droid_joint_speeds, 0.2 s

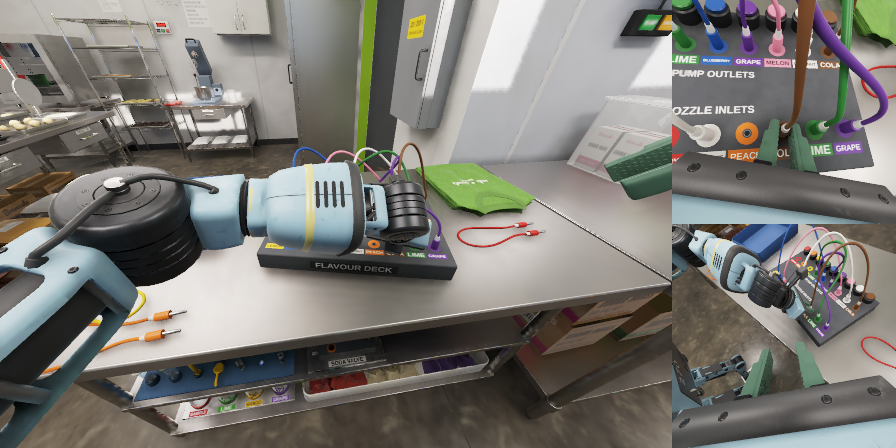R joints 146 77 -73 114 127 -83 -13, 412 -287 1191, 33 61 -72, 88 -47 1, 32. L joints 128 -4 -100 77 63 -65 71, 604 -136 941, 60 -21 -77, -33 -94 0, 14. Torso joints 368. Base. Head 0 37. Camera 211 1 1284, 80 0 -60, 0 -100 0

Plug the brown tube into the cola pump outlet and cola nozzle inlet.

[0.00, 0.00, 0.00, 0.00, 0.00, 0.00, 0.00, 0.71, 0.03, 0.00, 0.03, 0.00, 0.03, -0.03, -0.02, 1.00, -0.001, 0.000, 0.000, 0.00, 0.00, 0.00]
